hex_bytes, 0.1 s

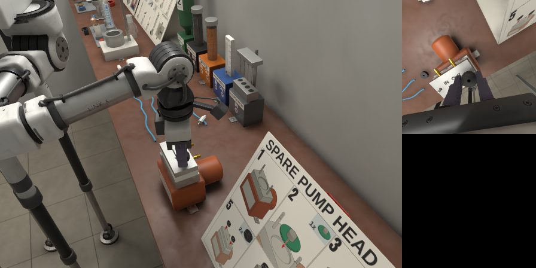R -67 501 503, 0 100 1, 6 1 -100, 28. Base. Camera 662, -4 66 75, 100 5 0

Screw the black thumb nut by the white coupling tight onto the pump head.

802802811800800800D1E800800800
